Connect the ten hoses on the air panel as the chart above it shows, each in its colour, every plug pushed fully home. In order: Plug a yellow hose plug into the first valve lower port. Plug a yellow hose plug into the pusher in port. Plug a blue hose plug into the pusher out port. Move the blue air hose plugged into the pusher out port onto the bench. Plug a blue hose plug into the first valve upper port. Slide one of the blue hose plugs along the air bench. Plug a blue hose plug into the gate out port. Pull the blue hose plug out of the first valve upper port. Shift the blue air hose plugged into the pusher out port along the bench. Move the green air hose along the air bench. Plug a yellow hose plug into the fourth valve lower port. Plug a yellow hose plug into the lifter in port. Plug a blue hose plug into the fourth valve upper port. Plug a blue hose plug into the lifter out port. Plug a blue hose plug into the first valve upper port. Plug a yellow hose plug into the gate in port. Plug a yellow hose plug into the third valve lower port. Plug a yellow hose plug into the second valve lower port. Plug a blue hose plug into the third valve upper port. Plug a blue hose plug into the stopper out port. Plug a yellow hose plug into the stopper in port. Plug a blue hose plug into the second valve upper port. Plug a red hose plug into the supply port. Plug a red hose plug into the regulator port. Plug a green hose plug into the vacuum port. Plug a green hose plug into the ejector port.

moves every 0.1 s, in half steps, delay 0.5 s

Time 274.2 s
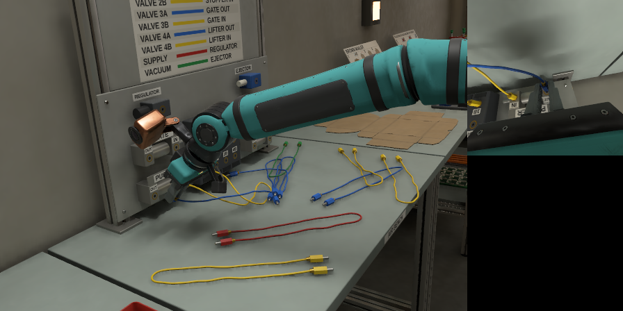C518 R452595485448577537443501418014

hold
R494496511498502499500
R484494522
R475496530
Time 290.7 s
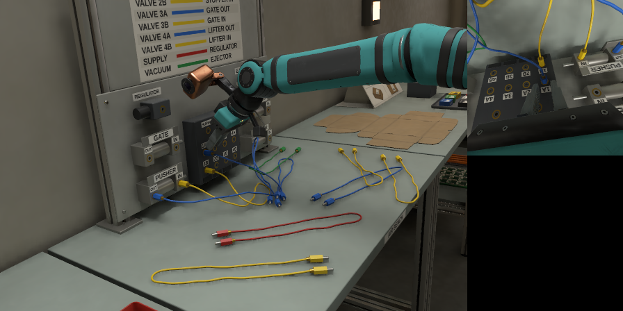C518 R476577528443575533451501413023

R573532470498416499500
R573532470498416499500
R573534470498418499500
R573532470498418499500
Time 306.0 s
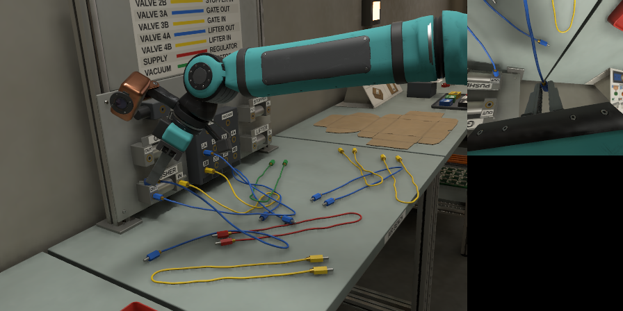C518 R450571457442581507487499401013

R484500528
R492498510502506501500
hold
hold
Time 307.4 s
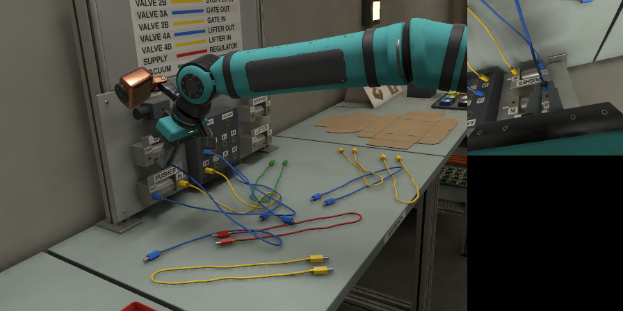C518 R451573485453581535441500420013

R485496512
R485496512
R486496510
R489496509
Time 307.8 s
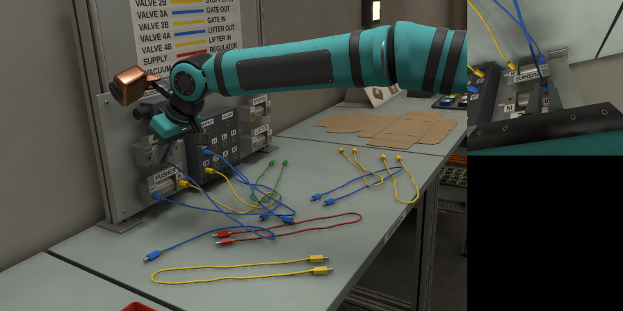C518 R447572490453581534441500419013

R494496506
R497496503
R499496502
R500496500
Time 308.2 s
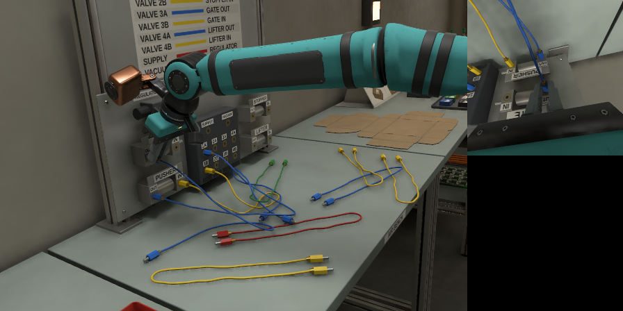C518 R445572492453582534441500419013

hold
hold
hold
hold
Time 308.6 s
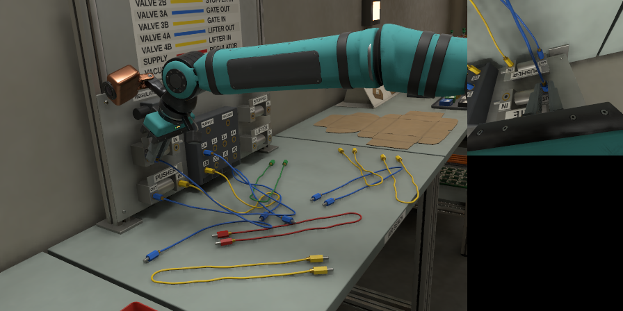C518 R444572492454582534441500419013

R500496500501500503514
R500496500501500503510
hold
hold
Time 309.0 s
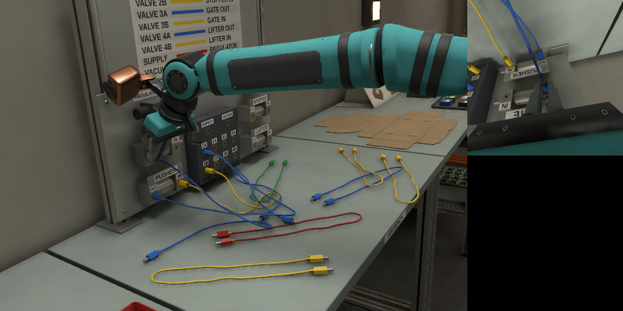C518 R444572492453582534441500419013

R507490498
R510482495
R522470497499500502500
R539456504501500503500
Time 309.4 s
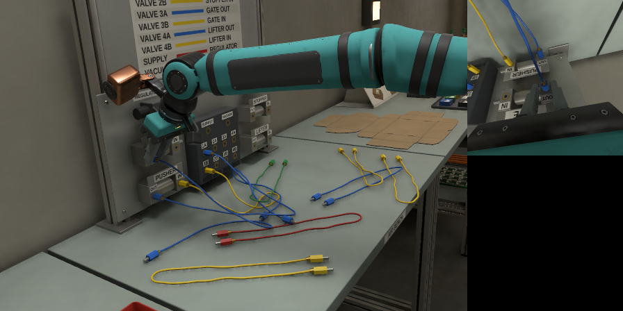C518 R444572492453581534441500419024

R560458529501500504500
R578478564503500505500
R589502593504500506500
R593518611504502506500
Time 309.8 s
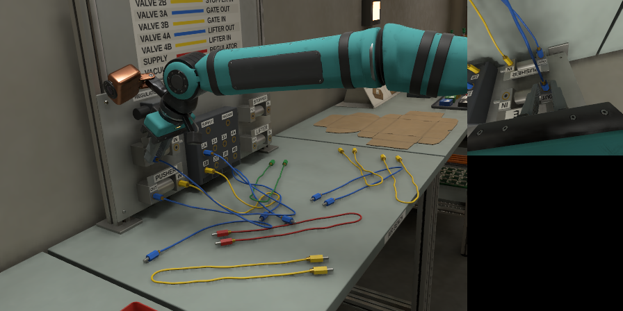C518 R444572492453581535441500419023

R594520616504502506500
R594520616504502506500
R585528611506500506500
R564546599
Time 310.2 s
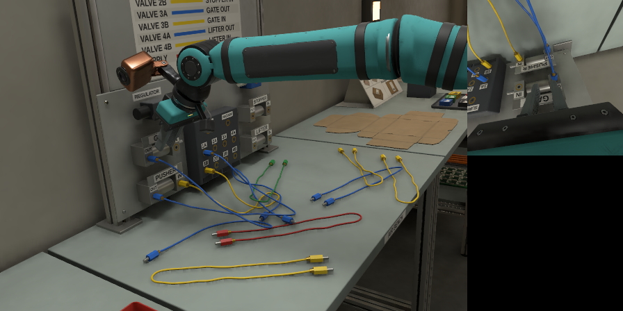C518 R454566498451580535441499419023

R535556577505502504500
R508560551
R493548527
R489536513502500501500
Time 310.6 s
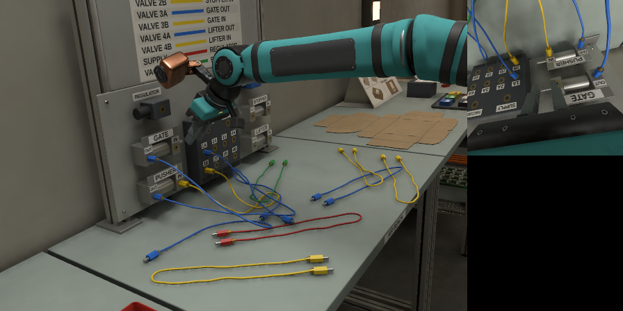C518 R467569515448577537441499419023

R492524506
R497512503
R500502500500500500477
hold
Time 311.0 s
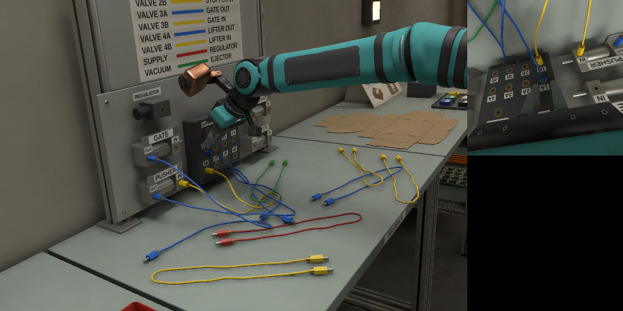C518 R474578529447575539441499419023

hold
hold
hold
hold
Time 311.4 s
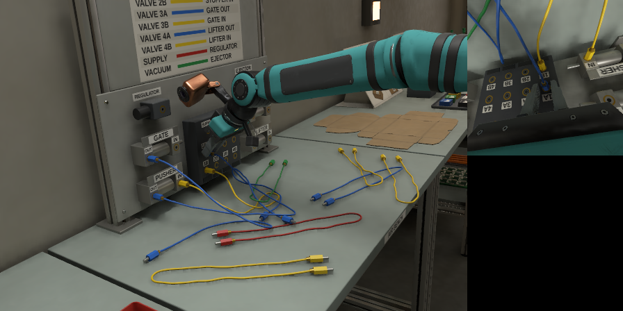C518 R473584531447575539441500419023

R508496494
R516496489
R525498481
R537500479
R546506482
R552518490
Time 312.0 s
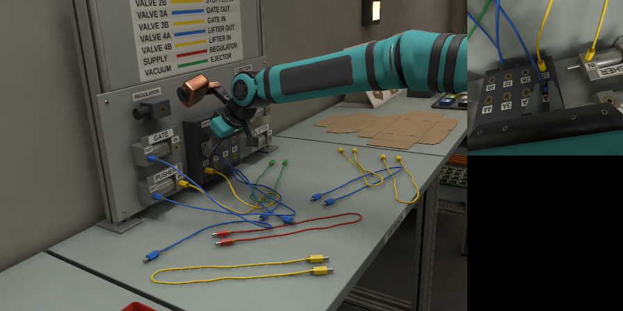C518 R473584531447575539441500419014

R552532501
R552548509
R536564512
R521574511
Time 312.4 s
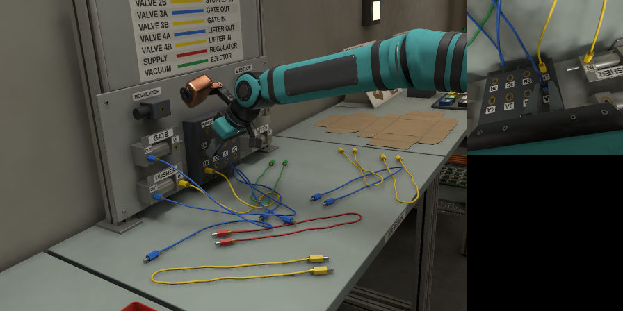C518 R475584529446575540441500420014

R508576507
R504572506
R501558503
R501548503
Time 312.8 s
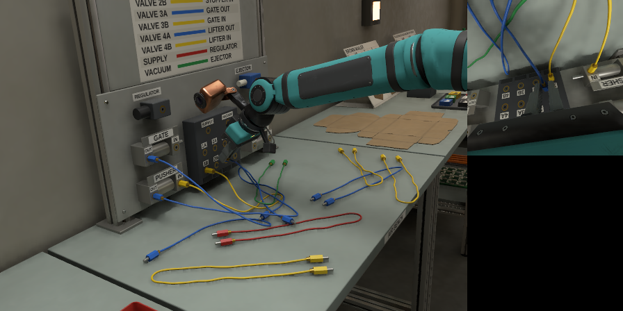C518 R484590529446575539441500419014

R500536500
R500530500
hold
R503508499
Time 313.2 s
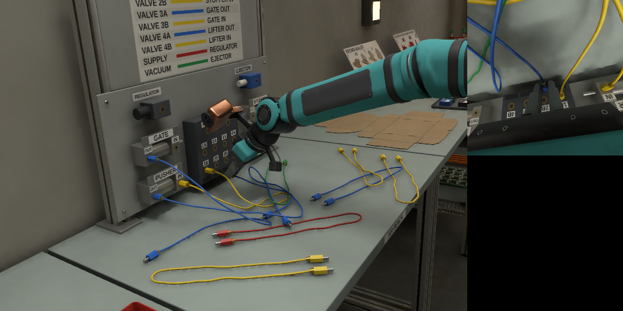C518 R486601531447575539441500419014

hold
hold
hold
R502496501500500500515
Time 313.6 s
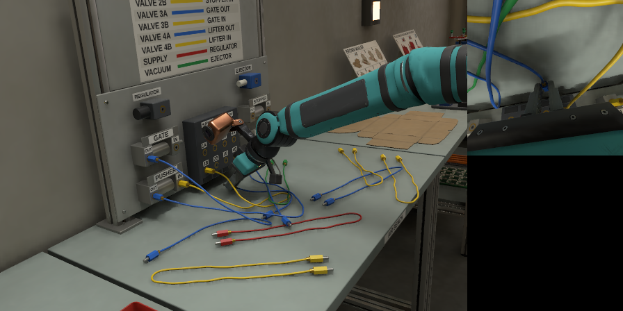C518 R485609531447575539441500419014

R502496501500500500507
hold
hold
R503494499
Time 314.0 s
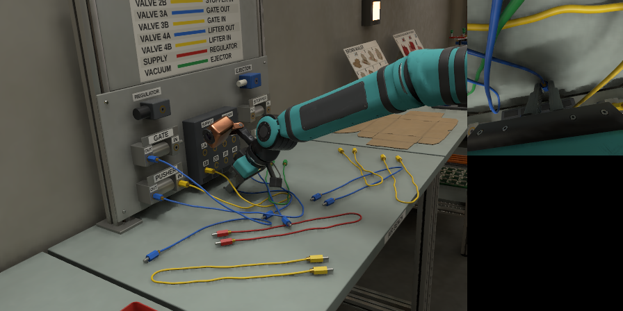C518 R485610531447575539441500419014

R503482497
R508464494
R525440483499508497500
R547424467496518494500
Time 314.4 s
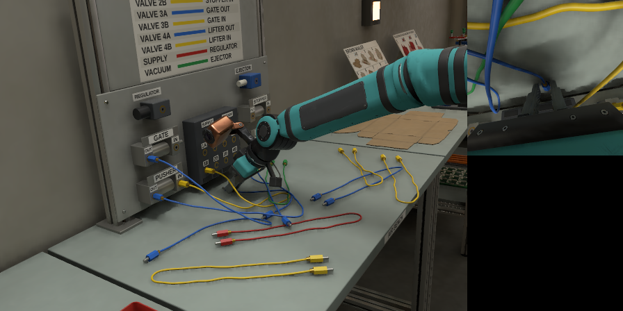C518 R485610531447575539441500419021

R580426444492532491500
R606440428489546490500
R629468417485558489500
R637492413485566489500
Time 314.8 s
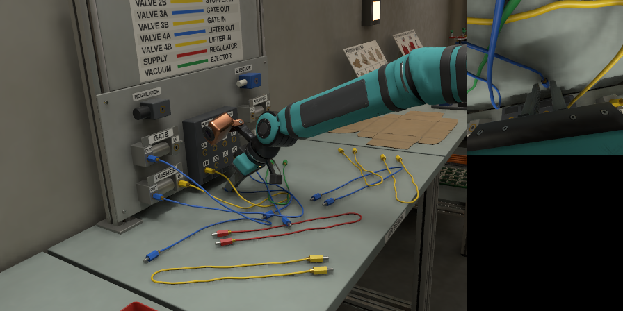C518 R486606530447575539440500420021

R636516415485568489500
R625528422486566491500
R599526438488552492500
R570520456491538495500
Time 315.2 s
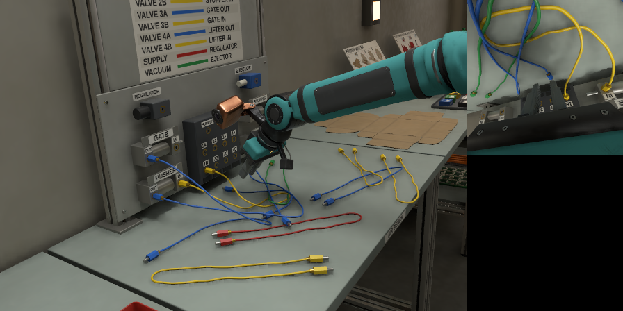C518 R499597522458579544427499432021

R538510475
hold
hold
hold
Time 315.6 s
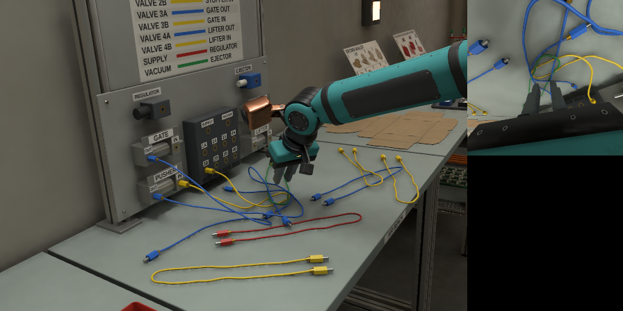C518 R522599507482585549406499467021

R503498499
hold
R503498499500502500500
hold
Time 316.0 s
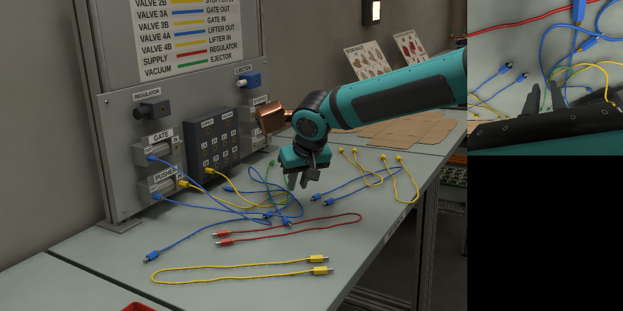C518 R527601504487587548403500476021

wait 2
R503510499500500500497
R503522499500502500500
R503538497500504500500
R503544497500506500500
R503542497
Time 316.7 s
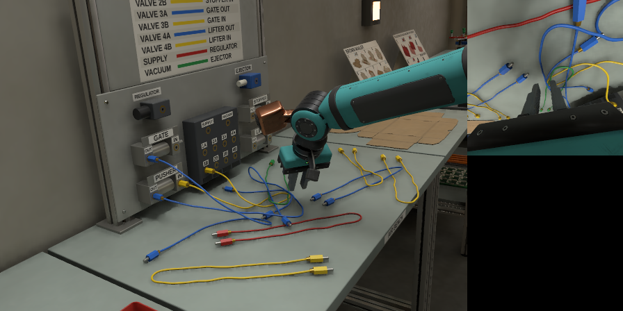C518 R527601504488587548403500476021

R503534499
R503520499
hold
hold
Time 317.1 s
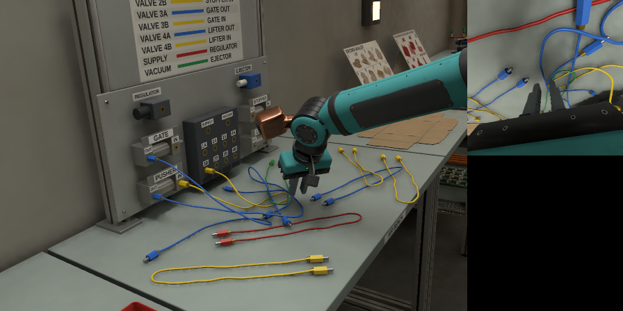C518 R527605504489587548403500478018

hold
R503496499502500501482
hold
hold
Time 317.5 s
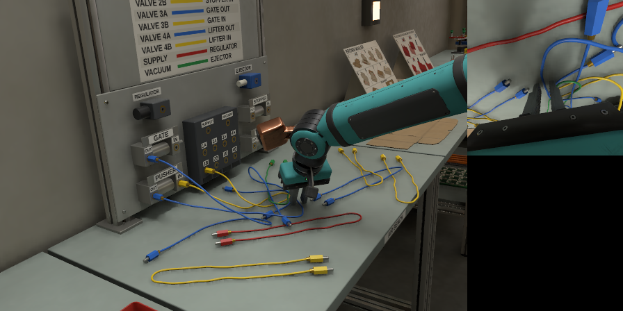C518 R527611504490587549402500479018

hold
hold
hold
R503490491500498500500
R506482481498496499500
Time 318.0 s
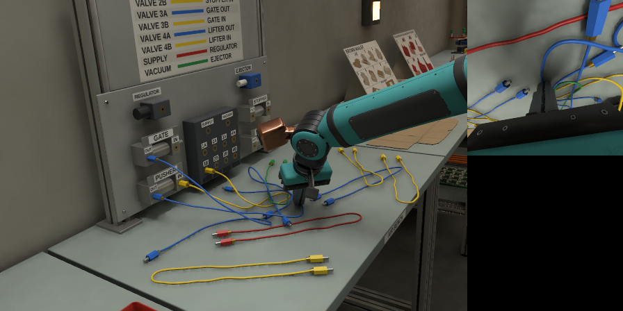C518 R527611504490586549402500479003

R511472466498492499500
R515470454499488502500
R518470445499486502500
R521472437499484502500
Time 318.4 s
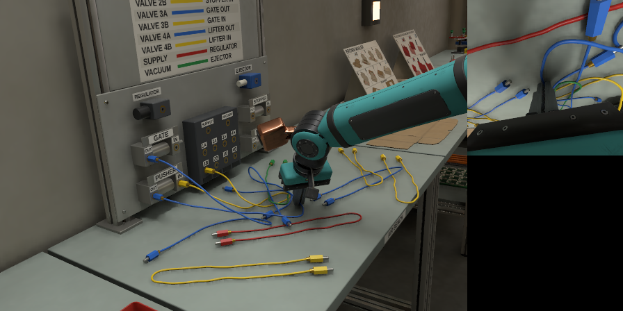C518 R527611504490586549402500479003

R522474434500484500500
R523476432498482499500
R523470432498482499500
R522464434498480499500
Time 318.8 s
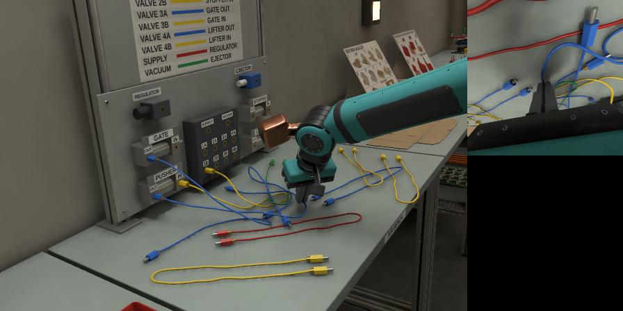C518 R529607497486587548404500473003

R517452442496480499500
R513438456496478499500
R504424476494480498500
R499416491492480497500
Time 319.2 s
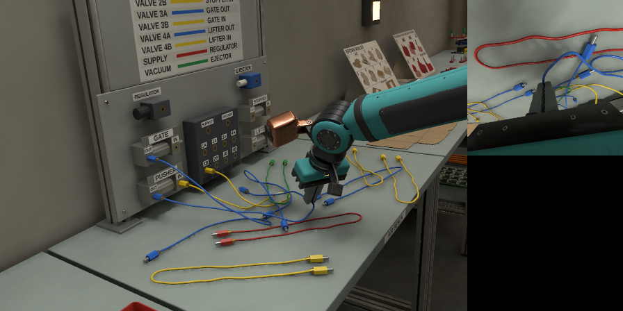C518 R532603488483587547406500465003

R495414503493482496500
R494414506493482496500
R493412508493482496500
R493414508493482496500
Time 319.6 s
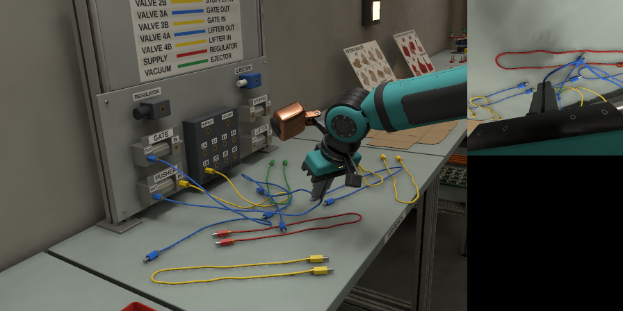C518 R535595479478588543411500454003

R494426506493484496500
R494444504497488497500
R497466501498494499500
hold
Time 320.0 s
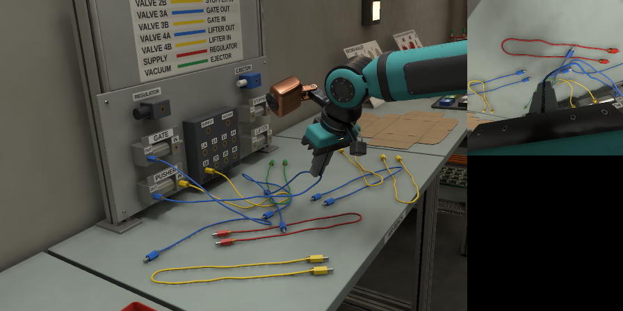C518 R534581479476590537416500445003

hold
hold
hold
hold
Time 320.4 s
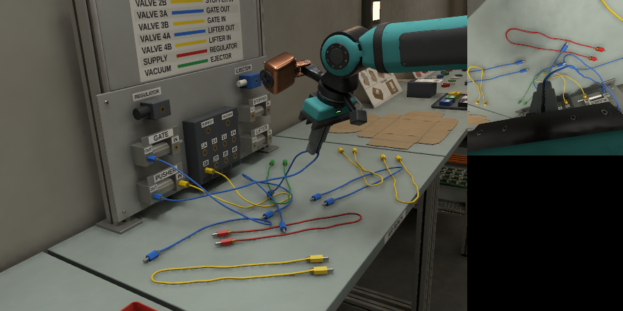C518 R533570480475591532422500438003

hold
hold
hold
hold
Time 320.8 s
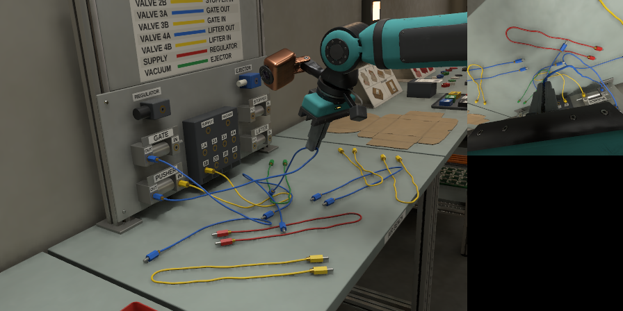C518 R532569481474591531422500438003

hold
hold
hold
hold
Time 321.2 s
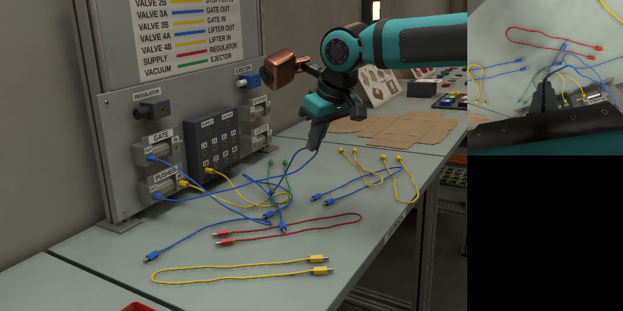C518 R532569481474591532422500438003

hold
hold
hold
hold
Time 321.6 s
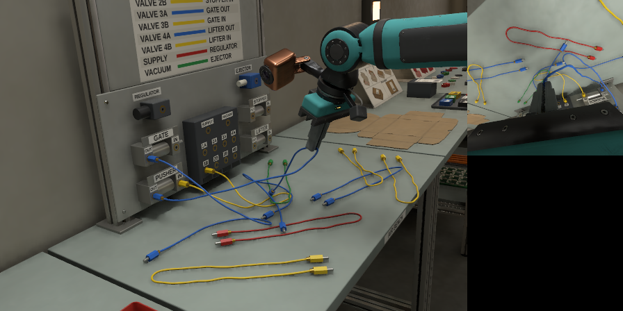C518 R532569481474591532422500438003

R497484497505502504500
R492468493512508508500
R482446490521522513500
R479434487527538515500
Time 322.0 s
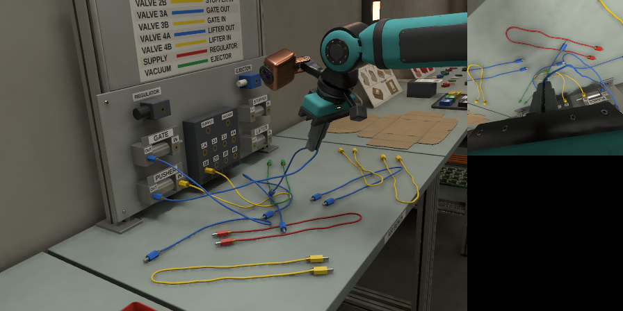C518 R532569481474591532422500438003

R483440488527556513500
R489454490522568510500
R498474493515578505500
R504488495509582503500
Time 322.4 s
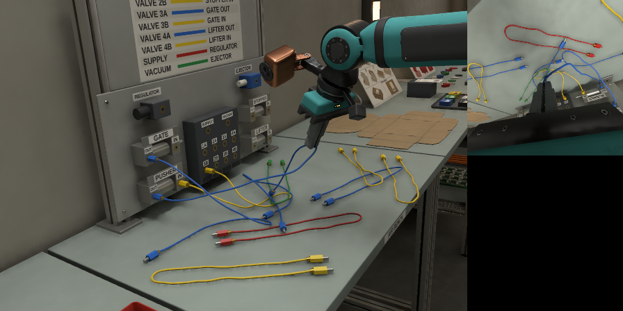C518 R531565480473589537419500441003

R508496494504584499500
R511498493503586499500
R511500493503586497500
R511502491503586497500
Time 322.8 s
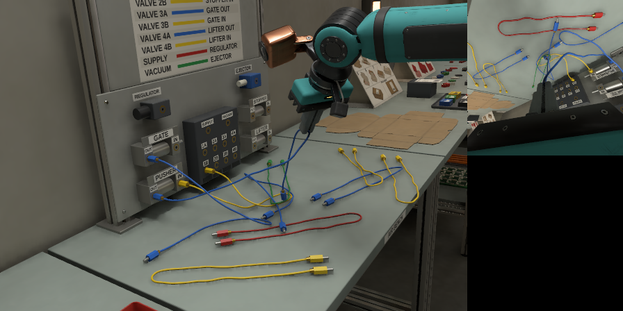C518 R529557478481582554405500467003

R512506489501586496500
R513516487499582497500
R516542484496572499500
R519570481495558503500
